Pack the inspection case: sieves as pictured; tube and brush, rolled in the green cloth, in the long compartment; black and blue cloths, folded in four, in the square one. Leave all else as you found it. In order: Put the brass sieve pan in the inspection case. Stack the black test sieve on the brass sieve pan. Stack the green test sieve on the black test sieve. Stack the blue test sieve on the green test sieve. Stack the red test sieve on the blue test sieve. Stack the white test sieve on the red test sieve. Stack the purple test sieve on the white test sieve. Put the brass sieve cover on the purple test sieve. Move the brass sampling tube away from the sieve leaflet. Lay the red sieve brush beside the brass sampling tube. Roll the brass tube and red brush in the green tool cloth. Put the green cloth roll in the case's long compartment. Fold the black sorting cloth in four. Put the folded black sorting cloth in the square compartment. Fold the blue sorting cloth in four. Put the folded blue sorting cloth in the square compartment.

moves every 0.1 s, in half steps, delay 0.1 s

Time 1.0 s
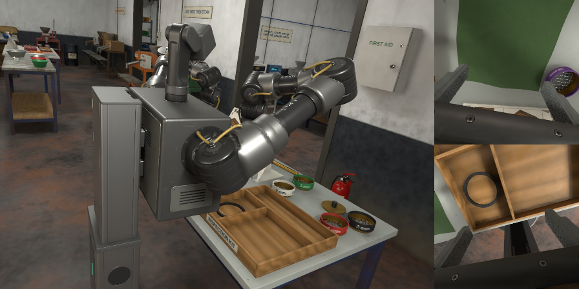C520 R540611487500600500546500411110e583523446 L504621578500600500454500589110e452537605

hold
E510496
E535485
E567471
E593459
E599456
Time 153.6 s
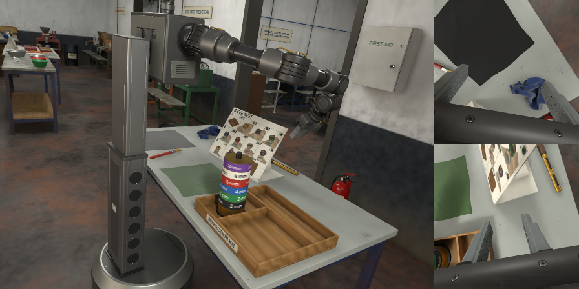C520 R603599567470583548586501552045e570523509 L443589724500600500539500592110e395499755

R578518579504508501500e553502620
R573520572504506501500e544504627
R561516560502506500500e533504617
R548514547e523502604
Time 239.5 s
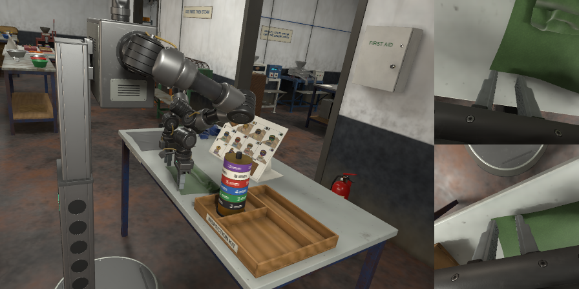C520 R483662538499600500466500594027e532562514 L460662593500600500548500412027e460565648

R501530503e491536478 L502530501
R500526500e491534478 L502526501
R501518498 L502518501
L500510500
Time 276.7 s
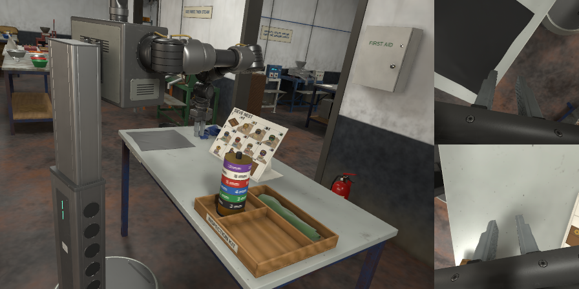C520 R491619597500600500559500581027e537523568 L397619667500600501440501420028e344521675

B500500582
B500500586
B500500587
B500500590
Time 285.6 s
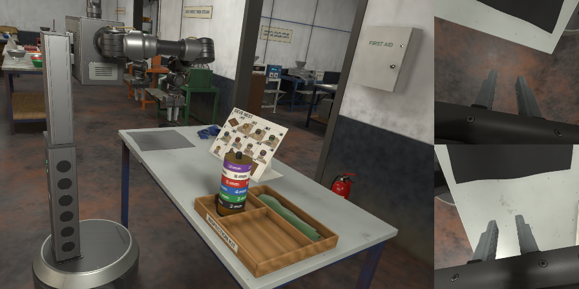C520 R457619646500600500582500557027e490523605 L391619743500600501418501443028e341521768

L497498501 B500500469
B500500476
B500500483
R498500504 L497500501 B500500488
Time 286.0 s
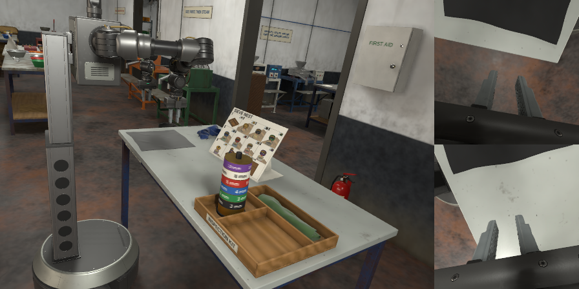C520 R459619637500600500587500550027e489523591 L402619739500600501413501451028e357521768

hold
hold
hold
R497514510 L504514496
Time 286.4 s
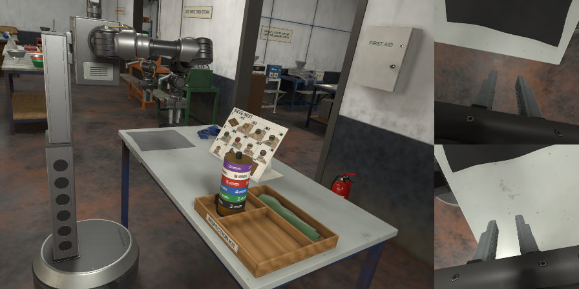C520 R460620636500600500587500549027e489523590 L403619739501600501412501452028e359521768

R494530521 L510532489
R489552535 L515556483
R487566547500498500500 L522570480500498500500
R485578555 L523580476
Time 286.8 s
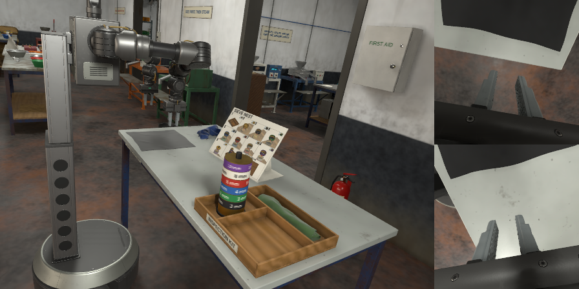C520 R458626641499600500587500549027e487527594 L405627737500600501412501452028e362524767

R484582559 L524584474500498500500
R481584560 L525586472500498500500
R482584558501498498500e455560558 L526586471e551556474
R484582557e452554554 L525582472
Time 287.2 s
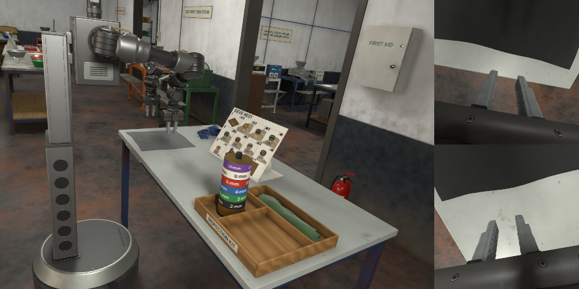C520 R455643652499600499587501549027e481540605 L410643732500600500413500450028e372535764

R487576552 L521578477498498499500
R491570536 L513568484
R492562521 L506558492
R498548508 L502542496
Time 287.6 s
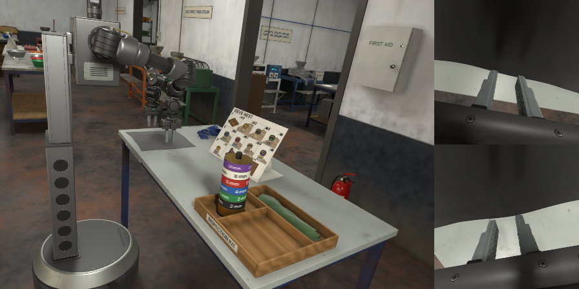C520 R453657661500600499586501550027e471551615 L414658728500600499414499449028e379546759

R499536502 L501534498
R501526498 L500524500
R500520500 L500520500
R500516500e495520493 L500514500
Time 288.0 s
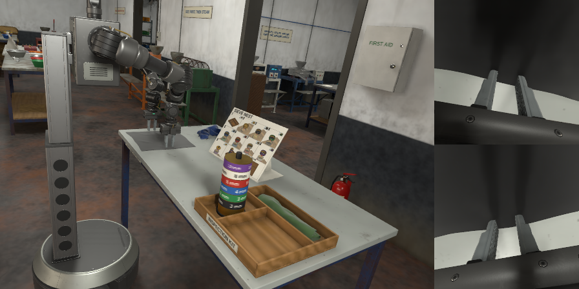C520 R452664662500600500586500550027e468557616 L414664728500600499414500449028e380551757

R500512500e496522491 L500512500
R501510498 L500508500
R501508498 L501506498
hold
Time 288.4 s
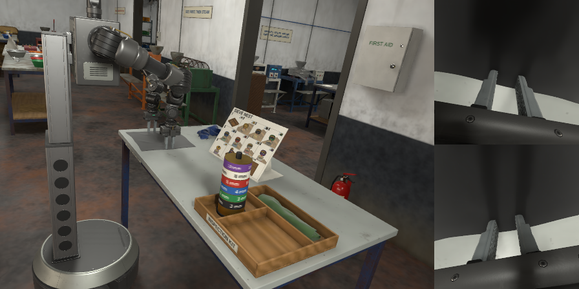C520 R453666662500600500586500550027e467561615 L414666728500600500414500449028e381553756

L500506500
L500506500
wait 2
R501506498500500500497 L500506500500500500496
hold
L500506500500500500496
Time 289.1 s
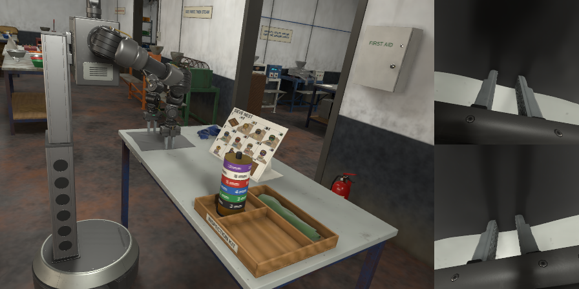C520 R452666662500600500586500550027e467561615 L414666728500600500414500449028e381553756

R500506500500500500497 L500506500500500500497
hold
hold
hold
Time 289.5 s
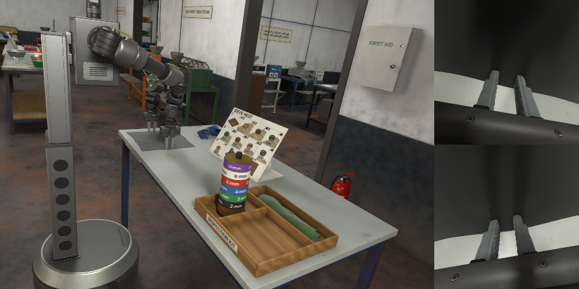C520 R452666662500600500586500550022e467561615 L414666728500600500414500450022e381553756

hold
R500506500500500500497 L500506500500500500497
R500506500500500500496
hold
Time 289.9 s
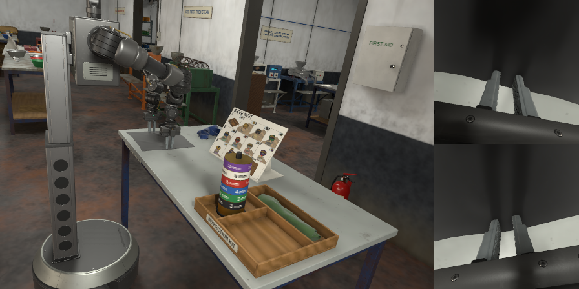C520 R452666662500600500586500550019e467561615 L414666728500600500414501450020e381553756

hold
R502506501500500500497 L500506500499500502496
hold
L502506501500500500497
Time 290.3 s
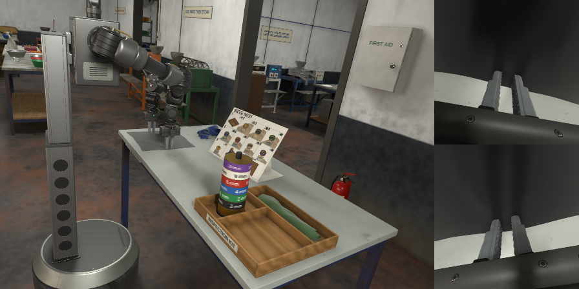C520 R452666662500600500586500550017e467561615 L414666728500600500414500450017e381553756

hold
R502506501500500500496 L499506502500500500497
hold
R502506501500500500497
